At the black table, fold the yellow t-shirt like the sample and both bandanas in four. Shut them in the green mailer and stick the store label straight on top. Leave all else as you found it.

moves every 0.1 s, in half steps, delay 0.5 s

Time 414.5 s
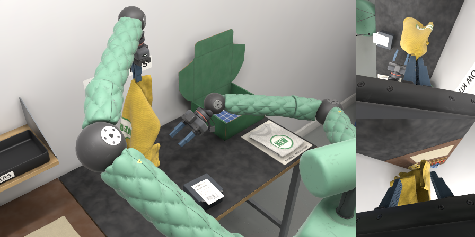C536 R491753553426547452555500416060e655748590 L462677546500600499436500577003e456648421

R489506471492496512500
R493502483
hold
hold
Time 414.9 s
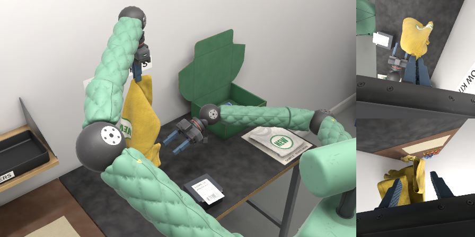C536 R486757544424532444559499419057e650762588 L462677546500600499436500577003e456648421

hold
hold
hold
hold
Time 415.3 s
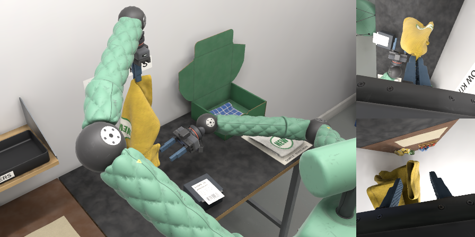C536 R483758539423524441561500421057e649767586 L462677546500600499436500577003e456648421

R496500492
R489500488
R482502484
R478504482
R475506479502498501500
R476504477e463506496
R478504478
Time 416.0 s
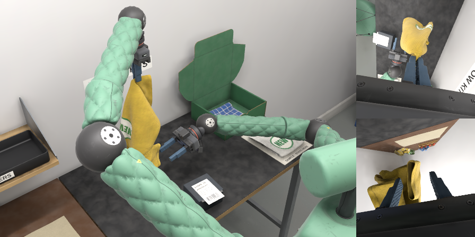C536 R483759539423524441561500421057e647767586 L462677546500600499436500577003e456648421

R477504480
R475506479
R477506480
R482504484
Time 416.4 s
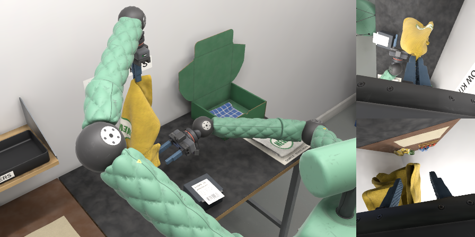C536 R478760536424524440562500421057e642768586 L462677546500600499436500577003e456648421

R487502487
R492500491
hold
hold
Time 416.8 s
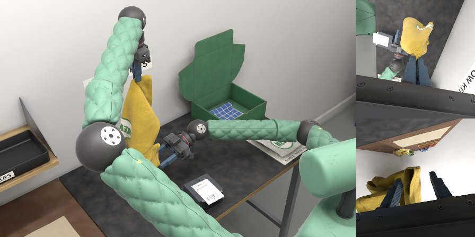C536 R472762531424524440562500421057e637768585 L462677546500600499436500577003e456648421

hold
hold
hold
R503496499
